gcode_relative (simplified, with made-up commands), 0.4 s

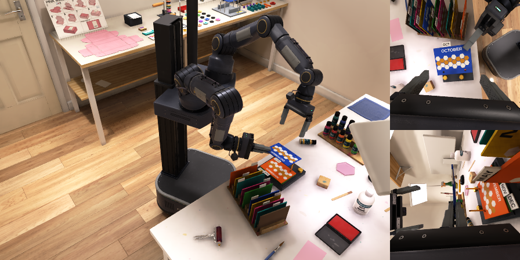R 464 -236 889, 94 31 -12, -8 -15 -99, 3. L 536 -174 997, -7 -33 -94, -80 59 -14, 110. Base. Camera 623 -1262 1826, -35 69 -64, 89 45 0

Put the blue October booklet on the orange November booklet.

T1 G91 G1 X-0.3 Y-1.7 Z-6.2 A0.0 B0.0 C0.0 S0.0
